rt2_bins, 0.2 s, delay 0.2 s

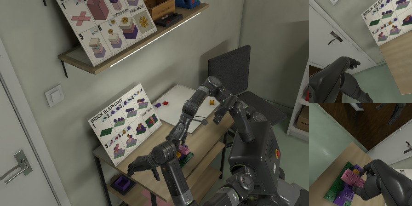R 471 75 869, 7 -2 -100, 26 97 0, 15, tips 19 25 124, 20 65 126, 6 45 63, -10 43 56, -22 42 51. L 500 412 1015, 0 0 -100, -100 0 0, 96, tips 15 12 123, 21 -106 124, 4 -106 125, -13 -107 122, -28 -104 102. Base. Camera 77 1090 2001, 36 -71 -61, -91 -41 -7

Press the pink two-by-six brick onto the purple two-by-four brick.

0 129 128 127 128 128 128 255 126 128 128 128 128 128 128 128 128 128 128 128 128 128 128 128 128 128 128 128 128 0 128 128 128 128 128 128 128 128 128 128 128 128 128 128 128 128 128 128
